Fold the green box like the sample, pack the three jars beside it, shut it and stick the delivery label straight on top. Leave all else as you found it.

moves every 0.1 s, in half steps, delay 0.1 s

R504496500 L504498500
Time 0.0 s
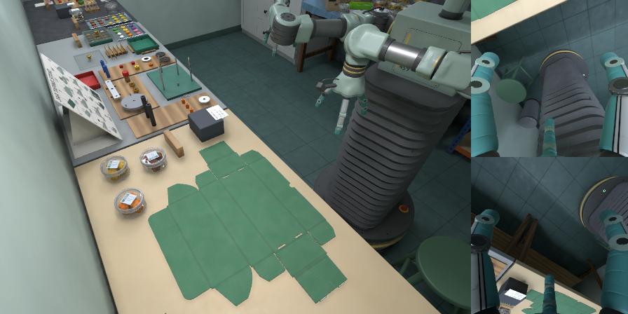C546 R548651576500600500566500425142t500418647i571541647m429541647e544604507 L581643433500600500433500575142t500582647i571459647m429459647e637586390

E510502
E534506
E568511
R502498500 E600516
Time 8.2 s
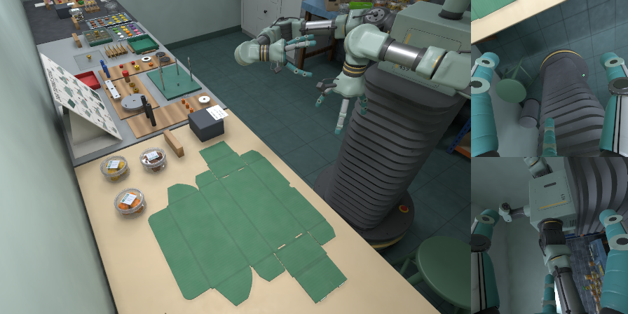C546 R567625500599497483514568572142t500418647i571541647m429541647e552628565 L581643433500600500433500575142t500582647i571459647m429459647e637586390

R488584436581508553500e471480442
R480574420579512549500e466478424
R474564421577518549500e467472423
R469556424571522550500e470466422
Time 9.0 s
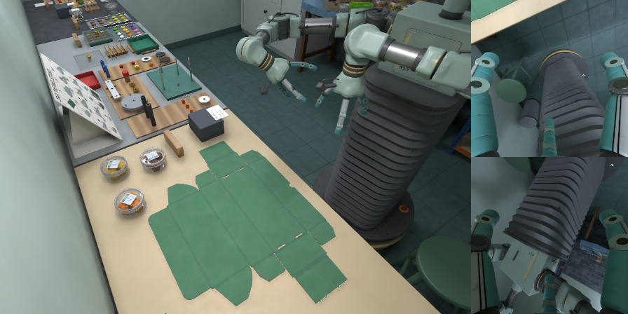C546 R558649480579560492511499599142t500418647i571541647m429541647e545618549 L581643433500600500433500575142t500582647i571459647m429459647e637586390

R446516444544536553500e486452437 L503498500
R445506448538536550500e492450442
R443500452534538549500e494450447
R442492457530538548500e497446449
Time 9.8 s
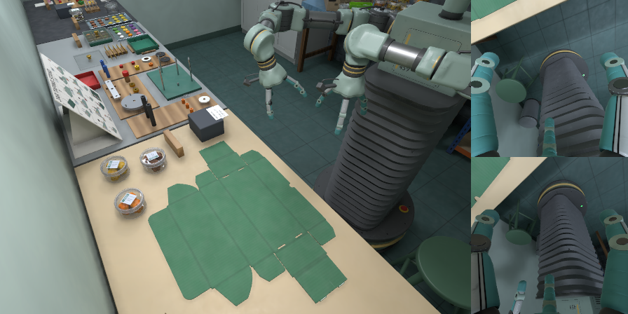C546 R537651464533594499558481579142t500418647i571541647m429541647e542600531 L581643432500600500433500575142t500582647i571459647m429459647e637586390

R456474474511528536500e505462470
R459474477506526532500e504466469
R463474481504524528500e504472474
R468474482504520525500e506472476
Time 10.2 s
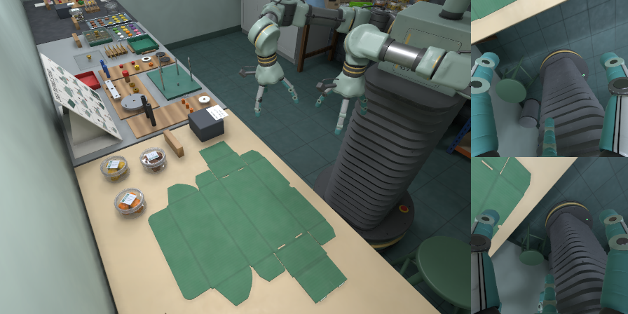C546 R530648461517599500570488570142t500418647i571541647m429541647e543596528 L581643433500600500433500575142t500582647i571459647m429459647e637586390

R475476486503516521500e504476477
R481478488502514518500e505478480
R484482491501510514500
R490486494501508511500
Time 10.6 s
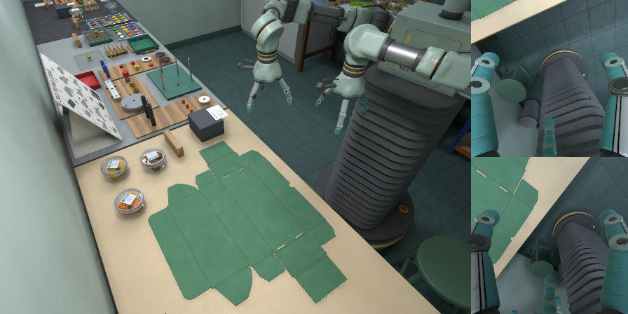C546 R525644458505600501578495563142t500418647i571541647m429541647e544591525 L581643433500600500433500575142t500582647i571459647m429459647e637586390

hold
hold
hold
hold
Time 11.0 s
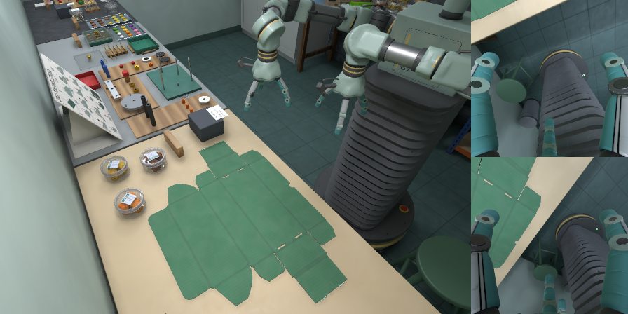C546 R524644458501600501579498561142t500418647i571541647m429541647e544590525 L581643433500600500433500575142t500582647i571459647m429459647e637586390

hold
hold
R506494500
R507494501
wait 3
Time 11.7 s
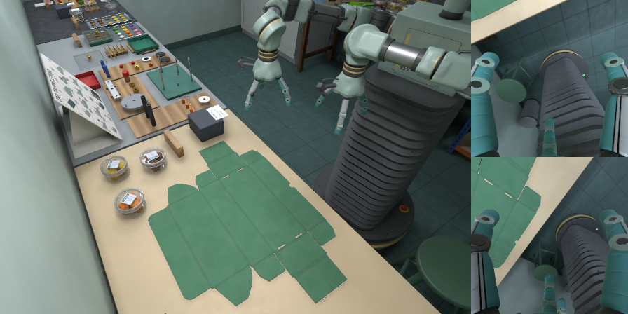C546 R524643458501600501579498561142t500418647i571541647m429541647e544590525 L581643433500600500433500575142t500582647i571459647m429459647e637586390

R504498498t500501500i499500500m501500500 L504500501500498500500t500499500i499501500m501500500
R513506485t500509500i492496500m508496500 L510508504499484501500t500491500i492505500m508505500
R521518470t500512500i490494500m510494500 L517520507498470506500t500488500i490506500m510506500
R529526459t500511500i491494500m509494500 L523530510496458507500t500489500i490505500m510506500
R531530453t500508499i491495499m509495499 L525534511496454507500t500492500i490505500m509505500
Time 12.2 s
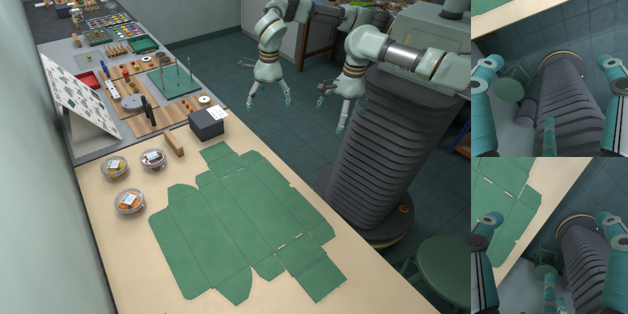C546 R525644456501600501579498561131t500426647i564537647m436537647e544590523 L582644433500600499429500570132t500574647i564463647m436463647e637587389

R533530451t500506500i491495500m509495500 L525536511496452507500t500494500i490505500m510506500
R534530450t500505500i491495500m508495500 L526536513498452509500t500495500i491506500m510506500
R533532451t500506500i496498500m504498500 L526536513498452509500t500495500i491506500m510505500
R534532453t500507500i497498500m503498500 L525536511498450509500t500493500i490506500m510506500
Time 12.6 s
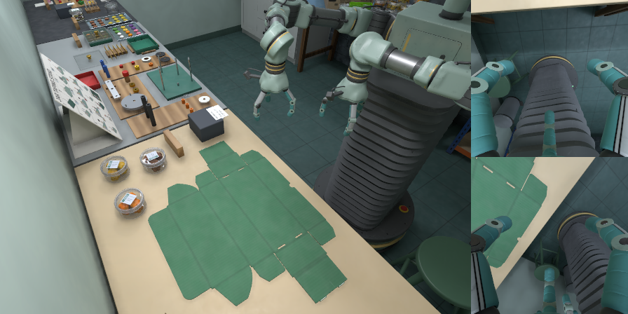C546 R530650448501600501579498561107t500436647i552530647m448530647e544594515 L586651435495600496412498547105t500564647i551470647m449471647e638593387

R534532453t500504501i490494500m510494500 L525536508498450509500t500492500i490506500m510506500
R533530451t500499500i499499500m501499500 L525534508499450510500t500491499i490506498m510506498
R533530451t500501500i497498500m504498500 L525534508499452510500t500492500i490506494m510506494
R533530451i504502500m496502500 L525534508499452510500t500492500i490506490m510506490
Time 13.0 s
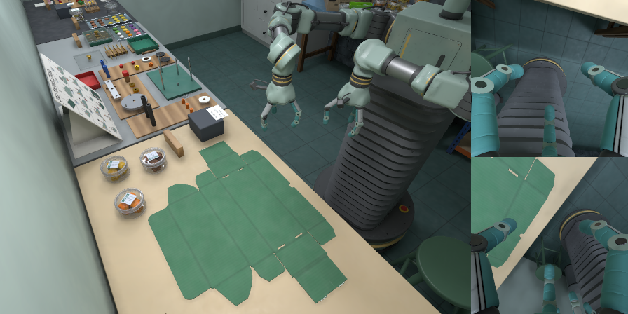C546 R534655441501600501579498561095t500440647i546527647m454527647e544597510 L589656436492600494403494524084t500556647i541477647m459477647e638597386

R533530451 L525536508499452510500t500492500i489506488m510506488
R533532451 L526534507501450511500t500488494i496502494m504502494e502550491
R533532451 L526534507502452510500t500488491i496502495m503502495e504552490
R533532451 L526534504503452511500t500488489e505552491
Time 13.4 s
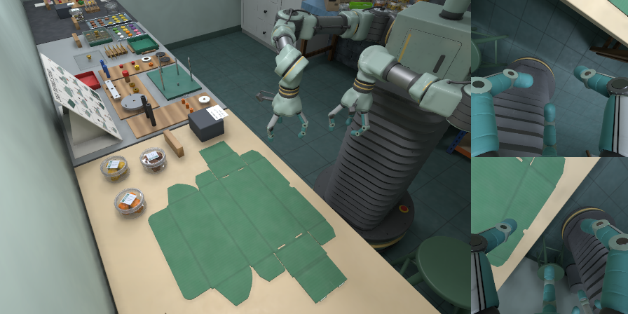C546 R539660433502600501579498561099t500442647i549528647m450528647e546600503 L592662437489599491401489498057t500544645i528484635m472484635e638603385

R533530451 L526534504502452513500t500490494i497502498m503502498
R534532453 L526536504502452513500t500490499i489506494m511506494
R534530453 L527534506502452513500t500502501i500499500m501500500
R533530451 L526532504503452511500t500501497i502499501
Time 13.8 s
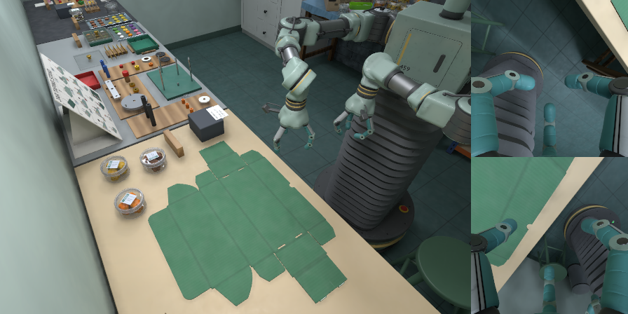C546 R544667424502600501579498561099t500442647i550529647m450529647e548604493 L596669438485598488407482469037t500529637i522487630m478487630e639612384

R533532451 L529534504503452511500t500503497
R531530456 L527532503503454511500t500500498i503499501m497498501e507534495
R524520467 L520524502502466510500t500500498e504522498
L513512501t500499499
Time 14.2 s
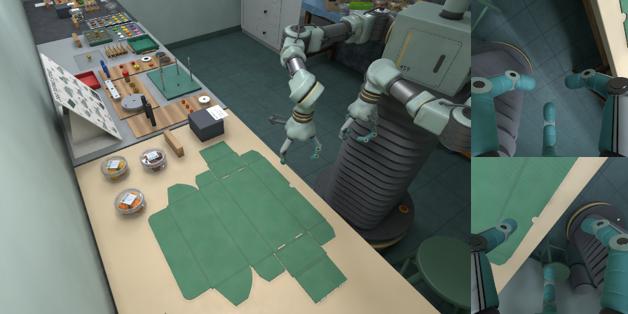C546 R549672417502600501579498561099t500442647i550529647m450529647e551608486 L600674438482597486419477445046t500532634i526485632m474485632e639617383

hold
hold
hold
hold
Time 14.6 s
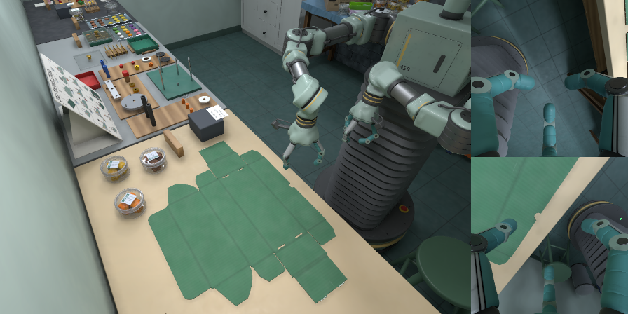C546 R550673415501600501579498561099t500442647i550529647m450529647e552608485 L601676438481597485423476441046t500531633i527485633m473484633e639618383

hold
hold
R501498501 L504496501
R500498503
hold
L503496500
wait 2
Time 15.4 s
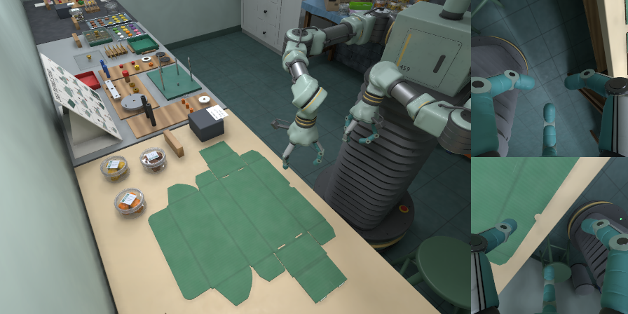C546 R550673415501600501579498561099t500442647i550529647m450529647e552608485 L601675438481597485423476441046t500531633i527485633m473484633e639617383

B502500499
B508500498
B516499496
B525499494
B533498491
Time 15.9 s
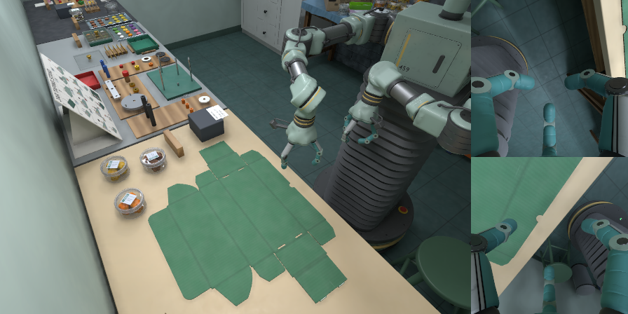C546 R546672414501600501580499560099t500442647i550529647m450529647e547609482 L598675437480597485423475442046t500531633i527485633m473484633e634618380

B539498489
B544497488
B548497488
B550497487
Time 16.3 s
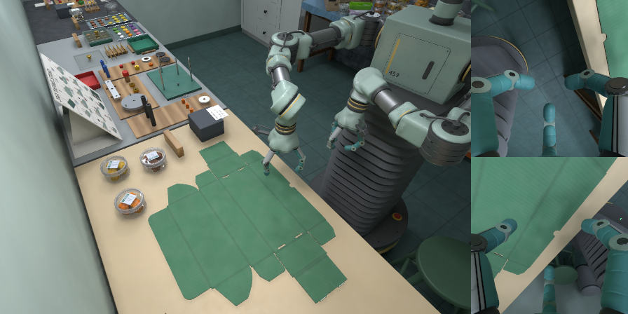C546 R529673407502600501582498558099t500442647i550529647m450529647e532608476 L582675428480597486421476444046t500531633i527485633m473484633e615618370

B550497487
B549497487
B547498488
B543498488
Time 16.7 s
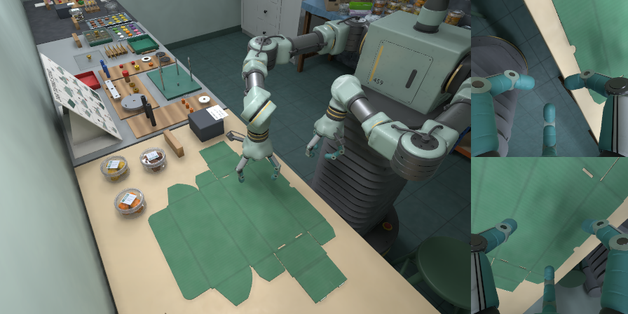C546 R509673400502600501584498554099t500442647i550529647m450529647e515608468 L562675419480597487419476447046t500531633i527485633m473484633e594617359

B537498490
B530498492
B523499494
B514499496
